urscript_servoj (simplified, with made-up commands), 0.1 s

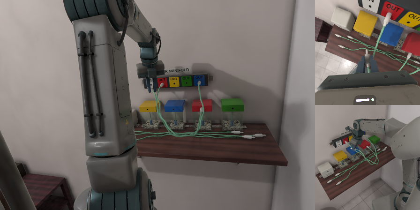R joints -38 9 -12 97 10 58 -26, 499 251 258, 20 22 -95, 74 -67 0, 13. Torso joints 452. Camera -108 -260 459, 73 59 -33, 59 -80 -12
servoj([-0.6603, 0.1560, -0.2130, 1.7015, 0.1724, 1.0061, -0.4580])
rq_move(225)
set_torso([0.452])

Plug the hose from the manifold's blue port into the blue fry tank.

servoj([-0.6262, 0.1515, -0.2496, 1.7909, 0.1588, 0.8938, -0.3798])
rq_move(255)
